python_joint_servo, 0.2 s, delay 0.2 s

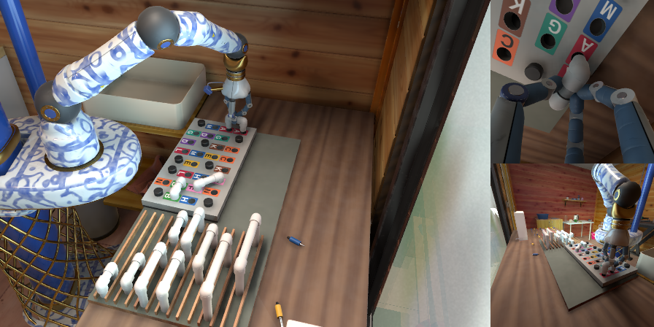R joints 3 51 47 91 -43 57 -16, 510 244 99, 0 0 -100, 27 96 0, 12, tips 0 -20 147, 6 11 142, -4 9 141. Torso joints 548. Base. Camera 540 -948 920, 0 76 -65, 100 0 1
arm.servo_j([0.050, 0.886, 0.828, 1.596, -0.746, 0.999, -0.283])
arm.gripper.move(0.012)
arm.move_thumb(0.000, -0.020, 0.147)
arm.move_index(0.006, 0.011, 0.142)
arm.move_middle(-0.004, 0.009, 0.141)
torso.move(0.548)
base.move(0.000, 0.000, 0.000)

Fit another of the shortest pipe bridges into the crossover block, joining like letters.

arm.servo_j([0.013, 0.885, 0.805, 1.591, -0.769, 1.011, -0.259])
arm.gripper.move(0.013)
arm.move_thumb(0.000, 0.010, 0.130)
arm.move_index(-0.015, -0.009, 0.123)
arm.move_middle(0.014, -0.008, 0.124)
